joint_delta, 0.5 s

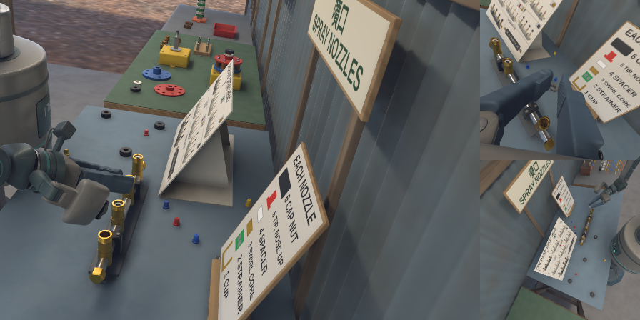R joints 77 58 114 75 68 1, 340 -355 1013, 83 39 -41, 47 -87 13, 14. Torso joints 373. Base. Camera 317 -1025 1460, 29 83 -48, 96 -24 16

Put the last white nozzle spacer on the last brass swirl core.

R511526435403460512495 B500500500
